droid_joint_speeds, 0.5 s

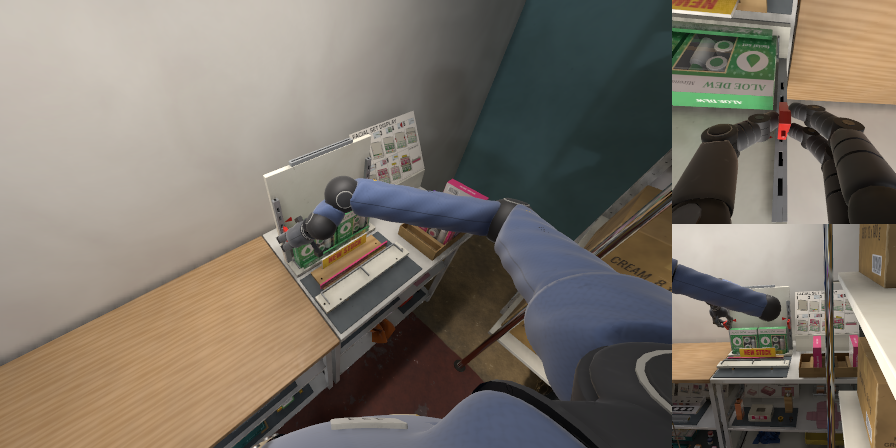R joints 58 36 -72 122 -65 -52 34, 720 10 1094, 57 32 -76, -46 89 3, 8, tips 0 -16 176, 15 15 178, -15 14 178. Torso joints 932. Base. Camera 136 -23 1749, 68 -14 -72, -20 -98 0

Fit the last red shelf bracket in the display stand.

[0.00, -0.02, 0.00, -0.04, 0.02, 0.00, -0.04, 1.00, 0.000, 0.000, 0.000, 0.000, 0.000, 0.000, 0.000, 0.000, 0.000, 0.000, 0.000, 0.000, 0.000]
